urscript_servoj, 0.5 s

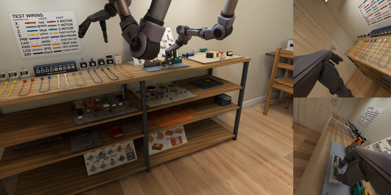R joints 14 15 79 48 -69 -54, 521 -294 894, 2 6 -100, 69 72 5, 3, tips 14 34 124, 22 60 125, 5 45 63, -12 42 56, -28 39 51. L joints 10 16 130 155 106 -143, 472 334 1141, 12 23 -97, -62 -74 -25, 96, tips 15 12 123, 26 -105 124, 5 -106 125, -16 -106 122, -40 -102 103. Torso joints 701. Base. Camera -419 825 1236, 68 -62 -39, -69 -72 -5
servoj([0.2407, 0.2689, 1.3798, 0.8300, -1.2026, -0.9411]) # right
rq_move(246) # right
set_thumb([0.014, 0.034, 0.124]) # right
set_index([0.022, 0.060, 0.125]) # right
set_middle([0.005, 0.045, 0.063]) # right
set_ring([-0.012, 0.042, 0.056]) # right
set_little([-0.028, 0.039, 0.051]) # right
servoj([0.1787, 0.2874, 2.2727, 2.7064, 1.8525, -2.5041]) # left
rq_move(0) # left
set_thumb([0.015, 0.012, 0.123]) # left
set_index([0.026, -0.105, 0.124]) # left
set_middle([0.005, -0.106, 0.125]) # left
set_ring([-0.016, -0.106, 0.122]) # left
set_little([-0.040, -0.102, 0.103]) # left
set_torso([0.701])
set_base([0.000, 0.000, 0.0000])

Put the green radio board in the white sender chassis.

servoj([0.2549, 0.2613, 1.3583, 0.8232, -1.2096, -0.9642]) # right
rq_move(255) # right
set_thumb([0.016, 0.044, 0.121]) # right
set_index([0.021, 0.050, 0.122]) # right
set_little([-0.027, 0.040, 0.051]) # right
servoj([0.1783, 0.2867, 2.2731, 2.7055, 1.8523, -2.5046]) # left
